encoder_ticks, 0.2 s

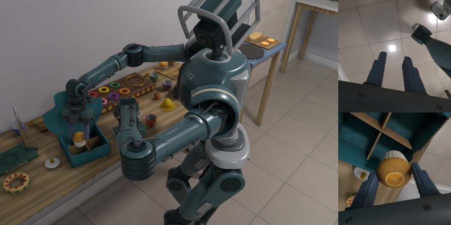R joints 87 -1 -96 54 -83 73 -27, 552 69 124, 2 21 -98, -99 16 1, 55. L joints 97 52 -103 133 88 -83 16, 325 178 152, 0 2 -100, -90 -44 -1, 28. Torso joints 407. Base. Camera 167 1033 980, 2 -80 -59, -100 -5 4
3037,2041,952,2663,1107,2875,1738,55,3152,2644,879,3558,3051,1105,2228,28,407,0,0,2048

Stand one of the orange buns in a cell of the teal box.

3034,2035,950,2650,1104,2871,1734,54,3152,2644,879,3558,3051,1105,2228,28,407,0,0,2048
